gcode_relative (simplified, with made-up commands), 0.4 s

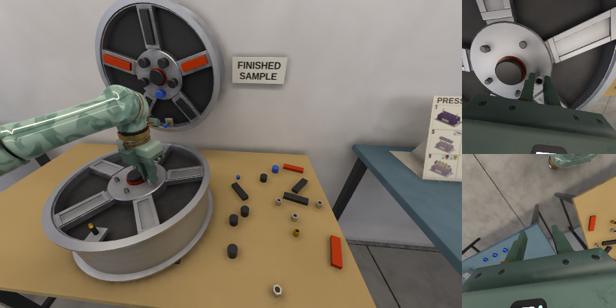R 391 -421 282, 1 0 -100, 0 100 0, 50. L 463 389 187, 0 0 -100, -5 -100 0, 18. Base. Head 21 34. Camera 193 32 528, 77 30 -56, 37 -93 0

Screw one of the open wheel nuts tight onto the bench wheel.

T2 G91 G1 X0.0 Y0.0 Z-0.3 A0.1 B0.2 C-46.0 S33.1
